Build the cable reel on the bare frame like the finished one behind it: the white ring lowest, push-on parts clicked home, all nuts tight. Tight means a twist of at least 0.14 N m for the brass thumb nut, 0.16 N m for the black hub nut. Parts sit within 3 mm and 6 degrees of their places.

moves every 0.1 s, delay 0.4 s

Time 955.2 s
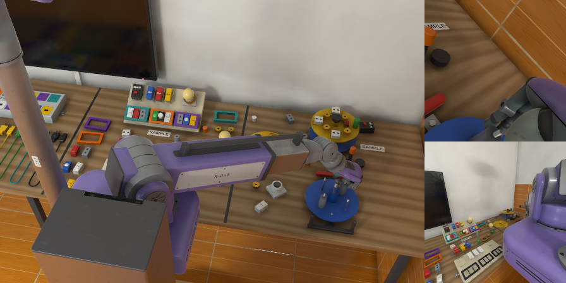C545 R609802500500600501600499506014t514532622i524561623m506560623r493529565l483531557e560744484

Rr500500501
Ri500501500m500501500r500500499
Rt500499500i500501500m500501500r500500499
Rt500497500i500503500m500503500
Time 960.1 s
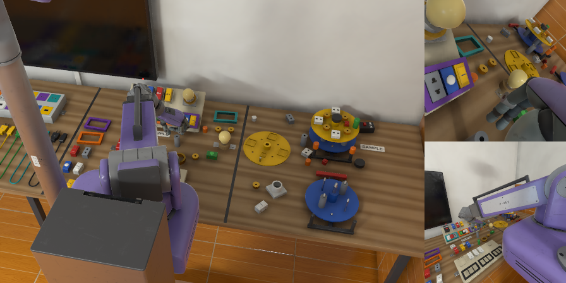C545 R464801565500600500599500512033t515523622i524572623m506572623r491531578l481532571e440742535

Ri500501500
R501505500t500504500i500497500m500496500
R501515500t500505500i500496500m500495500
R501520500m500495500
R501517500t500504500i500496500m500495500
R501509499t500504500i500496500m500495500
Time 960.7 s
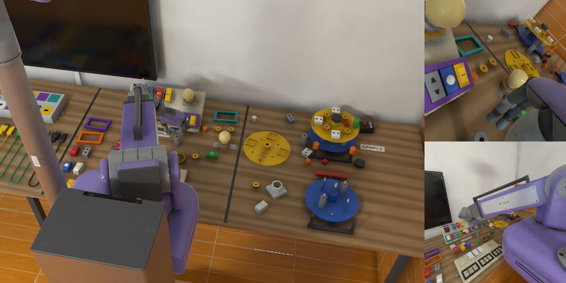C545 R464802565500600500599500512033t515524622i524572623m506572623r491531578l481532571e440743535

Rt500504500i500496500m500495500
R500500499t500504500i500496500m500495500
Rt500504500i500496500m500495500
Rt500499500i500496500m500500499
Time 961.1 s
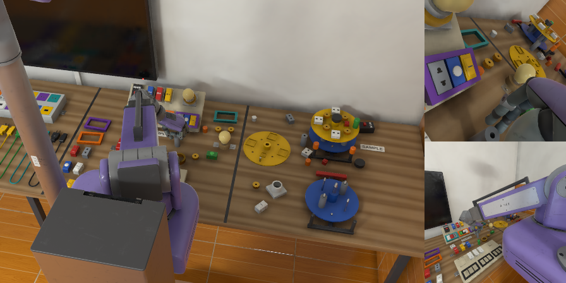C545 R464808565500600500599500512022t515529622i524567623m506565623r491531578l481532571e440748535

R501500500t500502499i500499500m500498499
Rt501508497i499498499m500496498r500500498l501500499
Rt502513496i499497499m500494498r500499496l502499496
Rt501510497m500495498
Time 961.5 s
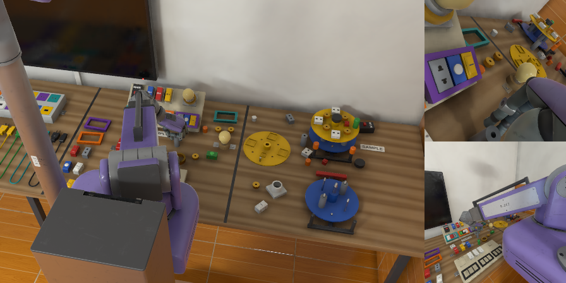C545 R464809565500600500599500512016t515531622i524563623m506561624r491531578l481532571e440749535

R501497499t501508498r500499496l502499496
R501487499t500508498r500499496l502499496
R501474499r500499496l501499496
R501458500r500499496l501499496
